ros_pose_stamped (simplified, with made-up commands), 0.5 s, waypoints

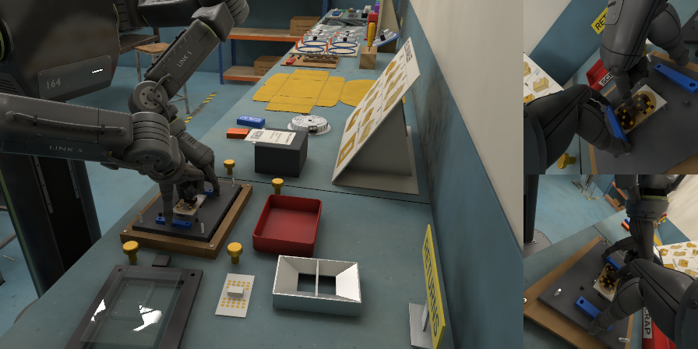R 474 -103 53, 0 0 -100, -24 97 0, 56, tips 12 -7 104, 12 86 105, 5 37 62, -9 34 56, -18 33 50. L 454 -21 45, 0 0 -100, -97 -24 0, 48, tips 13 2 104, 12 -81 105, 6 -36 62, -9 -33 55, -18 -33 50. Base. Camera 929 -600 473, -43 77 -47, 87 49 -1
right_pose: {position: {x: 0.4738, y: -0.1030, z: 0.0531}, orientation: {x: -0.120, y: 0.993, z: 0.001, w: 0.001}}
right_gripper: {position: 0.0562}
right_thumb: {thumb_x: 0.0124, thumb_y: -0.0074, thumb_z: 0.1042}
right_index: {index_x: 0.0125, index_y: 0.0861, index_z: 0.1047}
right_middle: {middle_x: 0.0053, middle_y: 0.0367, middle_z: 0.0620}
right_ring: {ring_x: -0.0087, ring_y: 0.0336, ring_z: 0.0556}
right_little: {little_x: -0.0177, little_y: 0.0331, little_z: 0.0498}
left_pose: {position: {x: 0.4540, y: -0.0207, z: 0.0447}, orientation: {x: 0.787, y: -0.617, z: -0.001, w: 0.001}}
left_gripper: {position: 0.0481}
left_thumb: {thumb_x: 0.0126, thumb_y: 0.0021, thumb_z: 0.1042}
left_index: {index_x: 0.0122, index_y: -0.0808, index_z: 0.1052}
left_middle: {middle_x: 0.0056, middle_y: -0.0365, middle_z: 0.0618}
left_ring: {ring_x: -0.0086, ring_y: -0.0334, ring_z: 0.0552}
left_little: {little_x: -0.0182, little_y: -0.0329, little_z: 0.0501}
base: {forward: 0.0000, left: 0.0000, turn_left: 0.000}

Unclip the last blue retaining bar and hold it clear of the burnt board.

right_pose: {position: {x: 0.4736, y: -0.1035, z: 0.0414}, orientation: {x: -0.120, y: 0.993, z: 0.001, w: 0.001}}
right_gripper: {position: 0.0561}
right_thumb: {thumb_x: 0.0131, thumb_y: -0.0072, thumb_z: 0.1039}
right_index: {index_x: 0.0124, index_y: 0.0861, index_z: 0.1053}
right_middle: {middle_x: 0.0053, middle_y: 0.0368, middle_z: 0.0617}
right_ring: {ring_x: -0.0088, ring_y: 0.0336, ring_z: 0.0555}
right_little: {little_x: -0.0174, little_y: 0.0331, little_z: 0.0500}
left_pose: {position: {x: 0.4535, y: -0.0209, z: 0.0447}, orientation: {x: 0.786, y: -0.618, z: -0.001, w: 0.001}}
left_gripper: {position: 0.0286}
left_thumb: {thumb_x: 0.0130, thumb_y: -0.0170, thumb_z: 0.1040}
left_index: {index_x: 0.0133, index_y: -0.0624, index_z: 0.1051}
left_middle: {middle_x: 0.0056, middle_y: -0.0365, middle_z: 0.0608}
left_ring: {ring_x: -0.0086, ring_y: -0.0339, ring_z: 0.0542}
left_little: {little_x: -0.0181, little_y: -0.0331, little_z: 0.0496}
